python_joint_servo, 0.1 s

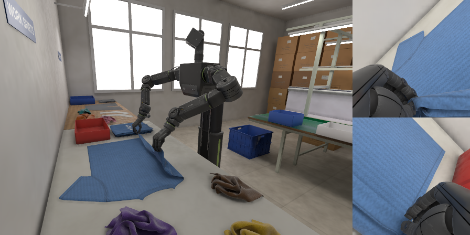R joints 73 52 -124 106 25 -45 94, 433 -236 59, -18 1 -98, 98 -1 -18, 0, tips 16 39 101, 17 51 106, 3 46 105, -10 41 102, -23 43 92. L joints 70 63 -107 111 24 -47 81, 484 263 133, 0 0 -100, -100 1 0, 0, tips 12 -44 99, 19 -50 105, 3 -50 105, -10 -44 102, -24 -45 92. Torso joints 864. Base. Camera 836 1028 514, -49 -83 -24, -86 50 3
right.servo_j([1.280, 0.912, -2.162, 1.857, 0.433, -0.792, 1.634])
right.gripper.move(0.000)
right.move_thumb(0.016, 0.039, 0.101)
right.move_index(0.017, 0.051, 0.106)
right.move_middle(0.003, 0.046, 0.105)
right.move_ring(-0.010, 0.041, 0.102)
right.move_little(-0.023, 0.043, 0.092)
left.servo_j([1.217, 1.093, -1.869, 1.940, 0.413, -0.825, 1.415])
left.gripper.move(0.000)
left.move_thumb(0.012, -0.044, 0.099)
left.move_index(0.019, -0.050, 0.105)
left.move_middle(0.003, -0.050, 0.105)
left.move_ring(-0.010, -0.044, 0.102)
left.move_little(-0.024, -0.045, 0.092)
torso.move(0.864)
base.move(0.000, 0.000, 0.000)

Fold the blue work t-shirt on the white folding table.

right.servo_j([1.280, 0.875, -2.167, 1.795, 0.486, -0.764, 1.602])
right.move_thumb(0.018, 0.067, 0.083)
right.move_index(0.016, 0.025, 0.094)
right.move_middle(0.004, 0.036, 0.099)
right.move_ring(-0.010, 0.042, 0.102)
left.servo_j([1.184, 0.986, -1.858, 1.751, 0.430, -0.743, 1.400])
left.move_thumb(0.018, -0.065, 0.084)
left.move_index(0.016, -0.028, 0.095)
left.move_middle(0.004, -0.039, 0.100)
left.move_little(-0.023, -0.046, 0.092)
